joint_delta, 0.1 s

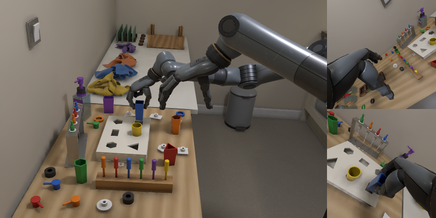R joints 43 39 -20 66 36 -65 19, 742 -376 135, -1 1 -100, 99 -11 -1, 29, tips 17 22 123, 25 68 125, 6 68 125, -14 43 56. L joints 92 62 -64 83 -99 74 -146, 639 100 394, 1 0 -100, -98 17 -1, 96, tips 17 13 122, 29 -106 123, 6 -107 125, -18 -107 121. Torso joints 653. Base. Camera 793 831 764, -11 -88 -47, -99 10 6

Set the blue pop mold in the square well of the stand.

R496495496480496525493485t502517496i499492498m500492498r500500500 L500501500501500500500500 B500500500
